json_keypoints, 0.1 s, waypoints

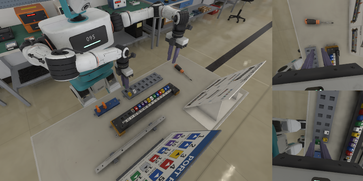R 299 74 78, 0 0 -100, 99 -12 0, 21. L 421 392 183, 0 0 -100, 99 -12 0, 32. Base. Camera 750 -260 679, -47 45 -76, 70 71 -1
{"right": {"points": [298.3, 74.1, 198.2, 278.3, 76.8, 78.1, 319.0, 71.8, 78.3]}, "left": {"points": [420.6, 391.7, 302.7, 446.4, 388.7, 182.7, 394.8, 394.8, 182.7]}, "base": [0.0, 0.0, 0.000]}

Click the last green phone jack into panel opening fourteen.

{"right": {"points": [304.3, 68.7, 212.4, 294.3, 69.5, 92.4, 314.1, 67.2, 92.4]}, "left": {"points": [421.1, 391.5, 302.3, 447.2, 387.6, 182.4, 395.6, 394.1, 182.2]}, "base": [-0.5, 0.1, 0.000]}
